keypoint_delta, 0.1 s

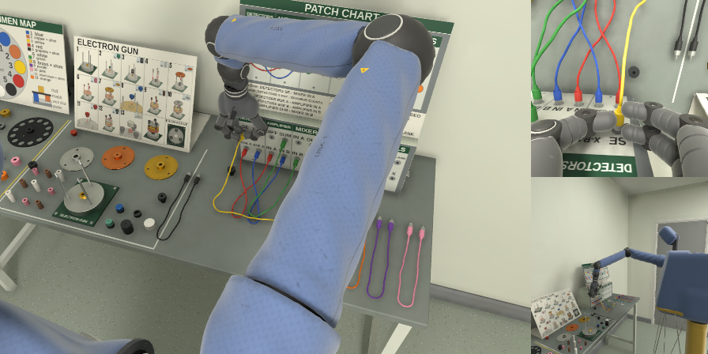R -68 860 908, 4 99 13, -96 0 29, 5, tips 0 -15 160, 15 11 161, -15 13 160. Base. Camera 1843, 0 75 66, 100 0 0

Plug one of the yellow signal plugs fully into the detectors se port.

R503499503495500503504500501t500505497i500496498m500495498 B500500500
